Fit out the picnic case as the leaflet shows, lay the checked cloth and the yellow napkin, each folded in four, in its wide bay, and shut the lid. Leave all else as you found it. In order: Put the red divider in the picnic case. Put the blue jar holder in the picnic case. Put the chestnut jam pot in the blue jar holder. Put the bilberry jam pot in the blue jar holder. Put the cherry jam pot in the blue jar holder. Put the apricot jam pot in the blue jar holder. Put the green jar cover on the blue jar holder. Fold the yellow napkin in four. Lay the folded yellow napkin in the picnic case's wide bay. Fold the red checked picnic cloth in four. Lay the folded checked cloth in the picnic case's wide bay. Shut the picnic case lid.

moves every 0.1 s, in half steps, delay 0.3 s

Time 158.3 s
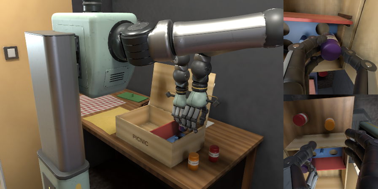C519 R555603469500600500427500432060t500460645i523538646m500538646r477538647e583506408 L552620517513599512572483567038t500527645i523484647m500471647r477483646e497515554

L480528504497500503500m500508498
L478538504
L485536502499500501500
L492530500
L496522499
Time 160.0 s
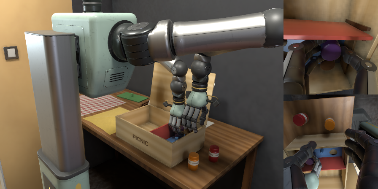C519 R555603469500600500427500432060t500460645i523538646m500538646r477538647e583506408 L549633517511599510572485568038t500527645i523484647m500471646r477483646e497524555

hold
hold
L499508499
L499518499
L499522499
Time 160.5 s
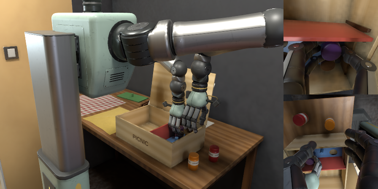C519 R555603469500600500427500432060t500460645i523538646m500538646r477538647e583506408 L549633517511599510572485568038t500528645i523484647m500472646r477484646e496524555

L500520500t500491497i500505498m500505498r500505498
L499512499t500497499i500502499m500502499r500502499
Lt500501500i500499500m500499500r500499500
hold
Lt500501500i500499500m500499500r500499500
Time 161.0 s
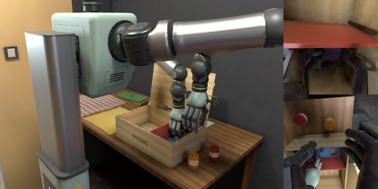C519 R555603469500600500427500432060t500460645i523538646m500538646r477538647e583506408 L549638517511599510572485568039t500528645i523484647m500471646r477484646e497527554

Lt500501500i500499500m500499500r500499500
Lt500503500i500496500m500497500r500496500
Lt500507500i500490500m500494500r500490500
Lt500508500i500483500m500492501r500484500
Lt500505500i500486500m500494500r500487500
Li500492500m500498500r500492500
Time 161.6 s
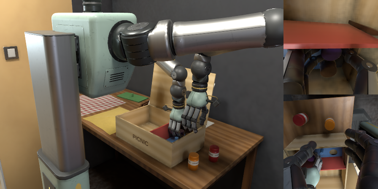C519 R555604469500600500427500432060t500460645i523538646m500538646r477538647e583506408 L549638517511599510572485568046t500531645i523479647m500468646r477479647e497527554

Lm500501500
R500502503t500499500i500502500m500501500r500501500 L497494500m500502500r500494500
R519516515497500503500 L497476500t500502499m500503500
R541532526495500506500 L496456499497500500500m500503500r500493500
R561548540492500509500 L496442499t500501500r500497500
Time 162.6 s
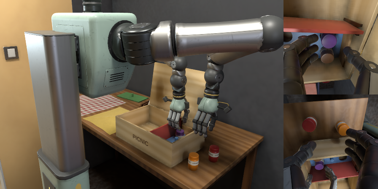C519 R573617480492599492427489432061t500460645i523539646m500538646r477539647e586511421 L548622517510599509572487568052t500536645i523466647m500466647r477466646e495517558

R521516516 L398472559496500504500
L395486562496500504500
L392490562497500506500e421484572
L394490560
L395490559496500504500
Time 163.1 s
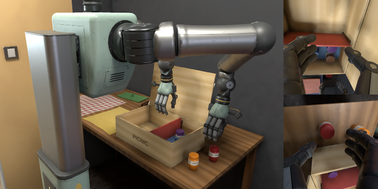C519 R582625486487598488428482433061t500460645i523539646m500538646r477539647e586515432 L525609531507600505573491568059t500539645i523463647m500463647r477462646e479507577

L395490562496500504500
L394492563497500506500
L394490563497500506500e387492544
R497498500 L397490560e377492537
L398490556497500503500e370498527
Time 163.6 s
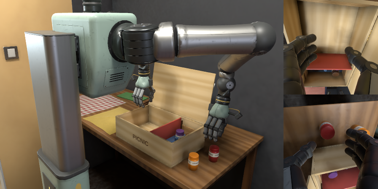C519 R582625486487599488428483433061t500460645i523539646m500538646r477539647e586515432 L499606546504600503573495568059t500540645i523463647m500463647r477462646e452505594

L406492553496500504500e373504517
L417492546
L434494537499500504500
L452494526
L477496514
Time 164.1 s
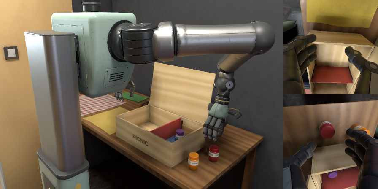C519 R582625486487599488428483433061t500460645i523539646m500538646r477539647e586514432 L474604562502600500573499568059t500540645i523463647m500463647r477462646e417504600

L493498502
hold
hold
hold
hold
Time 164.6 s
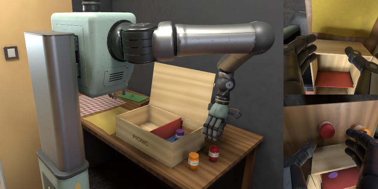C519 R582625486487599488428483433061t500460645i523539646m500538646r477539647e586514432 L467604566500600500573500568059t500540645i523463647m500463647r477462646e408506600

hold
R496498499
hold
hold
hold
R503522494
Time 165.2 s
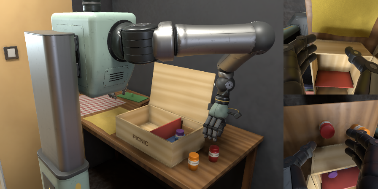C519 R582625486488599488428483433061t500460645i523539646m500538646r477539647e586514432 L467604565500600500573500568059t500540645i523463647m500463647r477462646e408506600

R505546491
R504556493
R503550497500502500500
R500548497
R499542499
R497526497
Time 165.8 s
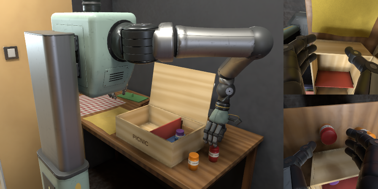C519 R583634485487598488428482433061t500460645i523539646m500538646r477539647e586521434 L467604565500600500573500568059t500540645i523463647m500463647r477462646e408506600

hold
hold
Rt500502500i500498500m500498500r500498500
Rt500505500i500495500m500495500r500495500
hold
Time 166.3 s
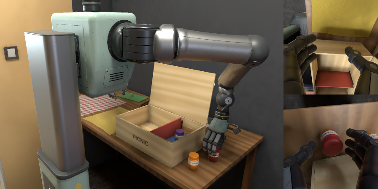C519 R583642485487598488427482434061t500460645i523539646m500538646r477539647e586524436 L467604565500600500573500568059t500540645i523463647m500463647r477462646e408506600

Rt500505500i500495500m500495500r500495500
Rt500505500i500495500m500495500r500495500
Rt500505500i500495500m500495500r500495500
Rt500505500i500495500m500495500r500495500
Rt500505500i500495500m500495500r500495500
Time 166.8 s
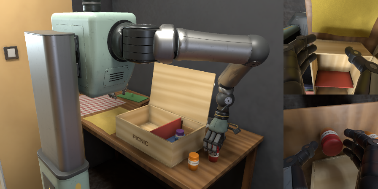C519 R583642485487598488427482434050t500465645i523534646m500533646r477533647e586524436 L467604566500600500573500568059t500540645i523463647m500463647r477462646e408506600

Rt500505500i500495500m500495500r500495500
Rt500505500i500495500m500501500r500495500
Rt500501500i500496500m500501500r500495500
Ri500496500r500495500
Ri500496501r500495500
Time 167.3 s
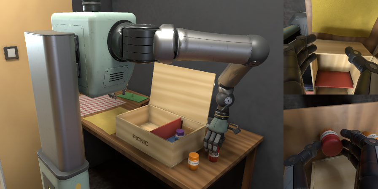C519 R583642485487598488427482434041t500470645i523527646m500529647r477526647e586524436 L467604565500600500573500568059t500540645i523463647m500463647r477462646e408506600

Ri500496501r500495500
Ri500495500r500495500
Ri500494500r500495500
Ri500494500r500494500
Ri500494500r500500499
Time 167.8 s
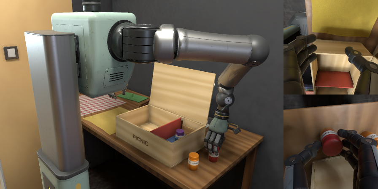C519 R583642485487598488427482434042t500470645i523520647m500530647r477519647e586524436 L467604565500600500573500568059t500540645i523463647m500463647r477462646e408506600

Ri500494499r500500499
Rt500502499i500498499r500497499
Rt500507499i500498499m500497500r500494499
Rt500510497i500496498m500495499r500492498
Rt500511497
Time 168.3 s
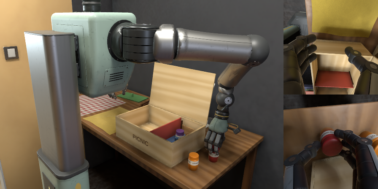C519 R583642485487598488427482434042t500470645i523515647m500530647r477518647e586524436 L467604565500600500573500568059t500540645i523463647m500463647r477462646e408506600

Ri500495498m500496499
Rr500493498
Rm500496499
hold
R499492499t500511497m500495499
R499466499
R497434500i500495499r500492498e504460490
R493404505
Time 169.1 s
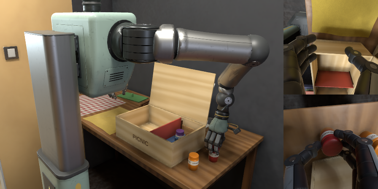C519 R583642485487598488427482434039t500471645i523515646m500528646r477517647e586524436 L467604565500600500573500568059t500540645i523463647m500463647r477462646e408506600

R483390506t500513497m500494499
R454394518i500494498r500492497
R428410529
R407424540t500513496e492454539
R394438542e487446556
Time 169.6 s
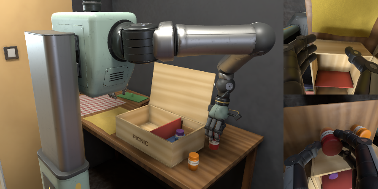C519 R578618487487599489427483433039t500472645i523515647m500528647r477516647e586511431 L467603565500600500573500568059t500540645i523463647m500463647r477462646e408505600

R386454537e487462559
R380468528500498500500e486482563
R379482517
R387494508
R408516503
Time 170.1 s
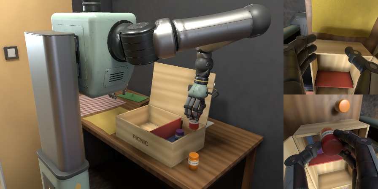C519 R553603496488599488428483433039t500472645i523514647m500528647r477516647e583501443 L467604566500600500573500568059t500540645i523463647m500463647r477462646e408506600

R433536499
R460552499500500500500
R483560498
R496562496
R501556496
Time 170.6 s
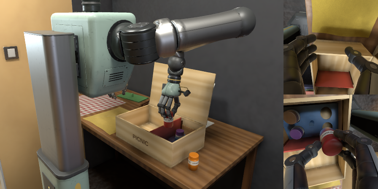C519 R528607498488599488428483433038t500472645i523514647m500528647r477517647e580507457 L467604566500600500573500568059t500540645i523463647m500463647r477462646e408506600

R500532497e500516506
hold
hold
R500498497
R500502497
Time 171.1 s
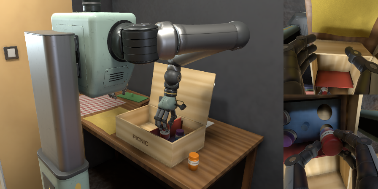C519 R527621498488599488428483433039t500472645i523514647m500528647r477517647e580514460 L467604566500600500573500568059t500540645i523463647m500463647r477462646e408506600

R499522499499500504500
R494540500496500507500
R494542500
R497534500
R500524497501500501500
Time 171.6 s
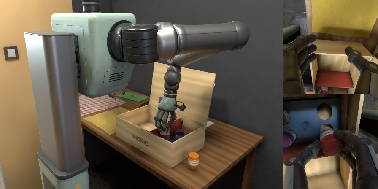C519 R526624498486598487428481433038t500472645i523514647m500528647r477517647e580518461 L467604566500600500573500568059t500540645i523463647m500463647r477462646e408506600

R500520497
R500518497
R500516497
R499508499
hold
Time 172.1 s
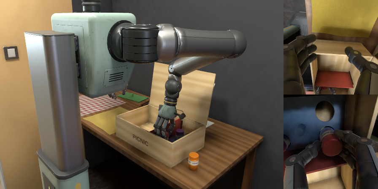C519 R526632499484598486429479433038t500472645i523514647m500528647r477517647e579524462 L467604566500600500573500568059t500540645i523463647m500463647r477462646e408506600

hold
R500498497
hold
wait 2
R501498496
hold
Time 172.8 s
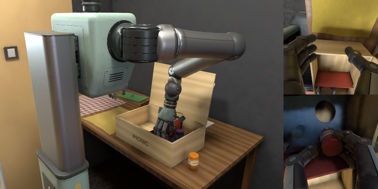C519 R526634499484598487429479433038t500472645i523514647m500528647r477517647e579524462 L467604566500600500573500568059t500540645i523463647m500463647r477462646e408506600

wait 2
R500508500
R500518500i500495498m500493498
R499522499
R497522497t500510498i500496499m500495499r500494498
R497514497t500503500i500499500m500498500r500498500
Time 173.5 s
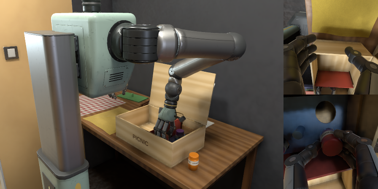C519 R526636499484598487429479433038t500472645i523514647m500528647r477517647e579526462 L467604566500600500573500568059t500540645i523463647m500463647r477462646e408506600

R500502497500498500500t500499500i500501500m500501500r500501500
R500502497
Rt500499500i500501500m500501500r500501500
Rt500499500i500501500m500501500r500501500
Rt500497500i500503500m500503500r500503500
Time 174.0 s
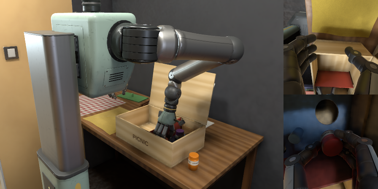C519 R526639499484598486429479433041t500471645i523516647m500529647r477518647e578528463 L467604566500600500573500568059t500540645i523463647m500463647r477462646e408506600

Rt500492500i500510500m500507500r500509500 L500498497
Rt500491500i500517500m500507500r500516499
Rt500494500i500518499m500505500r500516499
Rt500498500i500510500m500501500r500509500
Rt500501500m500499500r500502500
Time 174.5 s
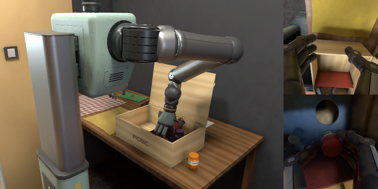C519 R526639499484598486429479433052t500465645i523524647m500535647r477525647e578528463 L467604566500600500573500568059t500540645i523463647m500463647r477462646e408506600

R500494497t500502500m500498500
R501476499i500499500m500497500
R501454501t500502500m500497500e503468500
R500438500e504452498
R501426499501502499500t500498500i500502500m500501500r500502500e505448491 Le503498500
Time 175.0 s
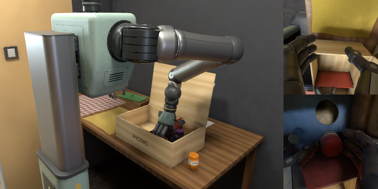C519 R526637499484598486429479433054t500464645i523534647m500535647r477534647e579527463 L467604566500600500573500568059t500540645i523463647m500463647r477462646e408506600

R508412491t500495500i500506500m500505500r500506500
R520402478500500497500
R546426450i500504500r500504500
R571458424
R584490411500500500500
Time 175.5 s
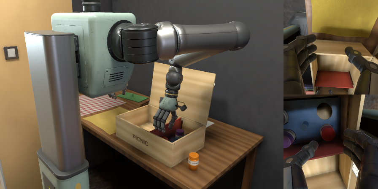C519 R530614496486598487429481433059t500461645i523538647m500538647r477538647e581512457 L467604566500600500573500568059t500540645i523463647m500463647r477462646e408505600

R584512411t500499500m500501500e514496386
R571536422
R557552438500500497500
R538558456
R524550471
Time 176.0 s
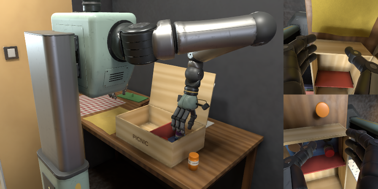C519 R549615476486598488428481433061t500460645i523539647m500539647r477539647e586509427 L467603565500600500573500568059t500540645i523463647m500463647r477462646e408505600

R513528485
R504508496501500499500
hold
R496498499
hold
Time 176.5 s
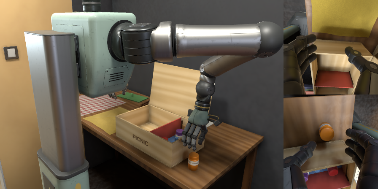C519 R556625470487598488428482433061t500460645i523539647m500539647r477539647e586514420 L467604566500600500573500568059t500540645i523463647m500463647r477462646e409505600

hold
R497498500
hold
hold
hold
R499524499
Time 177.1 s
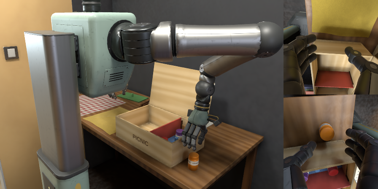C519 R556625470488598488428483433061t500460645i523539647m500539647r477539647e586514421 L467604566500600500573500568059t500540645i523463647m500463647r477462646e409505600

R500548500e500542508 Le503498500
R501554499e500544508
R501548499e499536513
R499546499e499528516
R499540499
